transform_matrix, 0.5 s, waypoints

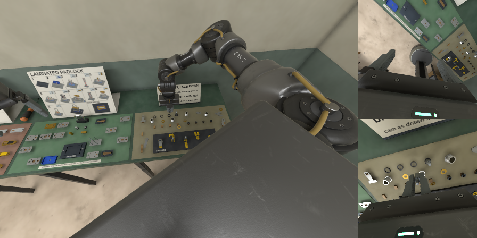R 532 -280 85, 0 0 -100, -49 -87 0, 14. L 549 229 406, 0 0 -100, 0 -100 0, 110. Head -36 58. Camera 107 -40 746, 43 -31 -85, -58 -81 0
right matrix: 0.873 -0.487 0.005 0.532 -0.487 -0.873 -0.002 -0.280 0.005 -0.001 -1.000 0.085; gripper: 0.014
left matrix: 1.000 0.000 -0.002 0.549 0.000 -1.000 0.000 0.229 -0.002 0.000 -1.000 0.406; gripper: 0.110
head: -0.624 1.007

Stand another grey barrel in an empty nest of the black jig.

right matrix: 0.873 -0.488 0.002 0.344 -0.488 -0.873 0.000 -0.317 0.002 -0.001 -1.000 0.089; gripper: 0.000
left matrix: 1.000 0.002 -0.001 0.549 0.002 -1.000 0.000 0.228 -0.001 0.000 -1.000 0.406
head: -0.622 1.007
